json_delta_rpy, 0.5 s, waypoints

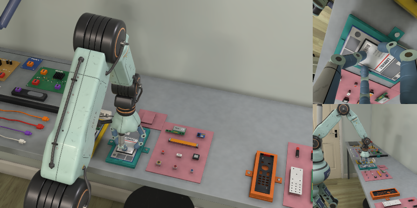R 411 128 883, -4 -2 -100, 95 29 -4, 35, tips 0 -5 144, 32 18 147, -31 18 147. Base. Camera -501 -532 1989, 66 40 -63, 54 -84 4

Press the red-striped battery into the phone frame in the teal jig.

{"arm": {"position": {"x": -0.5, "y": -0.6, "z": -2.3}, "rotation": {"roll": -0.2, "pitch": 0.5, "yaw": 0.0}, "grip": 0.41, "thumb": {"thumb_x": 0.0, "thumb_y": -29.8, "thumb_z": 0.9}, "index": {"index_x": 6.0, "index_y": 3.9, "index_z": -0.8}, "middle": {"middle_x": -5.9, "middle_y": 3.9, "middle_z": -0.8}}}
